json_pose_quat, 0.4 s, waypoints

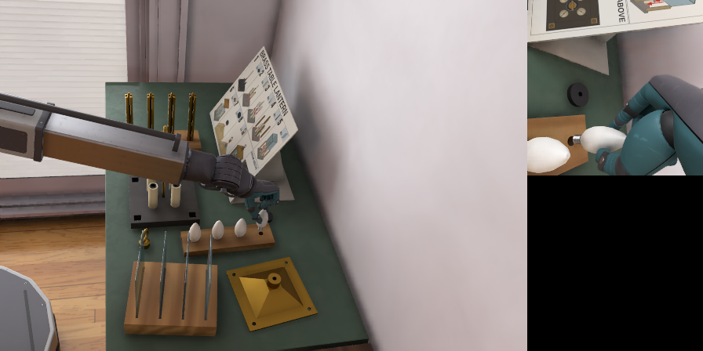R 871 -272 876, 23 -33 -92, 81 59 0, 7, tips 15 26 122, 15 64 122, 6 33 79, -8 29 71, -16 30 62. Base. Camera 348 -1104 1906, 38 63 -67, 91 -39 15
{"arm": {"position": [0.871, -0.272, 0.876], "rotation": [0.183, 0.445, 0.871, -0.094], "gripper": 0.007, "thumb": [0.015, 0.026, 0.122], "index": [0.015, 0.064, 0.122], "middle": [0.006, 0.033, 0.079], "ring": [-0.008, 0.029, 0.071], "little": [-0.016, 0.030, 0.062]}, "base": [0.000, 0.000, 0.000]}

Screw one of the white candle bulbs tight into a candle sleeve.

{"arm": {"position": [0.839, -0.224, 0.942], "rotation": [0.155, 0.584, 0.791, -0.092], "gripper": 0.000, "thumb": [0.016, 0.039, 0.119], "index": [0.017, 0.052, 0.120], "middle": [0.006, 0.031, 0.072], "ring": [-0.008, 0.028, 0.065], "little": [-0.016, 0.031, 0.058]}}
